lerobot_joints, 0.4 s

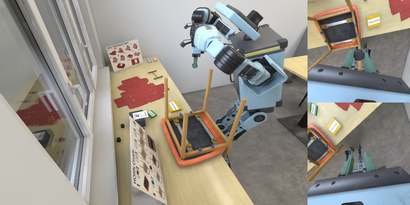R joints 139 40 -89 108 120 -102 73, 387 -168 469, 0 0 -100, -1 -100 0, 32. L joints 145 39 -98 108 123 -97 69, 389 164 466, 0 0 -100, 0 -100 0, 29. Torso joints 475. Base. Camera 426 1158 945, 19 -76 -62, -98 -20 -6
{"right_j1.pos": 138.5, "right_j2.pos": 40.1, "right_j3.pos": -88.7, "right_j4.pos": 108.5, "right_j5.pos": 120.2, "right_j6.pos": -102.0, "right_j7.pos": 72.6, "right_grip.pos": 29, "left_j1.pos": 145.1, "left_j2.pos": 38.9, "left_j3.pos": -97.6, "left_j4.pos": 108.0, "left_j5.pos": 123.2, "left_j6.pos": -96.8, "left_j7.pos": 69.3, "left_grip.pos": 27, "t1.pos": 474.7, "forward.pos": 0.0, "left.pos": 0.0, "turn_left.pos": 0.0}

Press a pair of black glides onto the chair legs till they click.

{"right_j1.pos": 138.4, "right_j2.pos": 40.0, "right_j3.pos": -88.7, "right_j4.pos": 108.3, "right_j5.pos": 120.1, "right_j6.pos": -102.0, "right_j7.pos": 72.5, "right_grip.pos": 29, "left_j1.pos": 145.0, "left_j2.pos": 38.8, "left_j3.pos": -97.7, "left_j4.pos": 107.8, "left_j5.pos": 123.1, "left_j6.pos": -96.9, "left_j7.pos": 69.2, "left_grip.pos": 0, "t1.pos": 474.8, "forward.pos": 14.9, "left.pos": -23.5, "turn_left.pos": 8.9}
